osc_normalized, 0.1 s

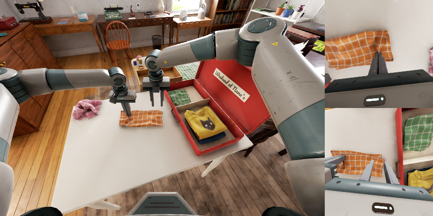R 617 30 82, 0 0 -100, 0 -100 0, 38. L 600 204 14, 0 0 -100, 0 100 0, 2. Base. Head 0 48. Camera 135 1 586, 67 0 -75, 0 -100 0

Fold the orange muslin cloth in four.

[0.000, 0.000, 0.000, 0.000, 0.000, 0.000, 0.40, 0.003, 0.009, 0.016, 0.000, 0.000, 0.000, 0.95, 0.000, 0.000, 0.000, 0.000, 0.000]
